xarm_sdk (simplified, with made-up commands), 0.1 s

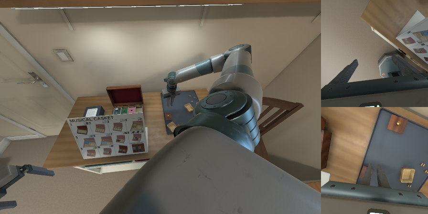R 403 -537 82, 0 0 -100, -53 -85 0, 19. L 529 288 190, 0 0 -100, 0 -100 0, 128. Base. Head -50 52. Camera 104 -61 769, 39 -47 -79, -77 -64 0
right.set_servo_cartesian([402.8, -537.4, 81.6, 179.9, 0.1, -31.7])
right.set_gripper_position(125)
left.set_servo_cartesian([529.3, 287.9, 189.8, 179.9, 0.1, 0.0])
left.set_gripper_position(850)
base.move(0.0, 0.0, 0.0)
head.move(-49.9, 52.0)

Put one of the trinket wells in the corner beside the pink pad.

right.set_servo_cartesian([345.5, -594.1, 79.4, 180.0, 0.1, -29.2])
left.set_servo_cartesian([529.3, 287.8, 189.8, 179.9, 0.1, 0.0])
base.move(0.0, -0.2, 0.0)
